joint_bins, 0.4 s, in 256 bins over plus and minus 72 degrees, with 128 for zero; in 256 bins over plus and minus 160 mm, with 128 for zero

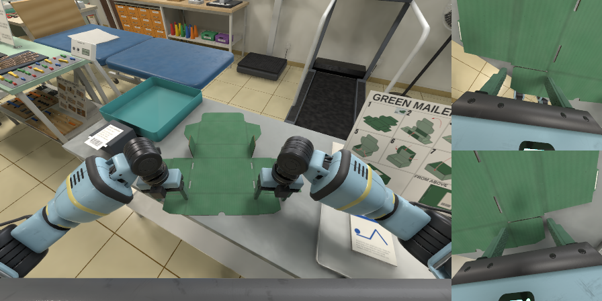R joints 66 33 -58 107 57 -97 60, 444 -142 19, 0 10 -99, -1 -99 -10, 80. L joints 59 34 -49 109 54 -100 54, 442 173 19, 1 -11 -99, 1 -99 11, 80. Torso joints 444. Base. Head 0 49. Camera 170 0 554, 66 0 -75, 0 -100 0

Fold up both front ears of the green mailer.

128 124 126 125 126 128 129 186 128 124 126 126 126 128 129 185 128 128 128 128 128 128
